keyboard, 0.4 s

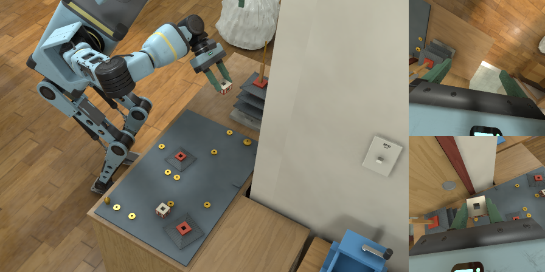R 85 1092 1184, 53 68 -51, -69 0 -72, 39. L 172 1013 1579, 0 100 0, 29 0 96, 110. Base. Camera 2143, 2 75 66, 100 -2 0

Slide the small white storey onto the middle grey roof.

R> d56 r51 w85 q5 x9
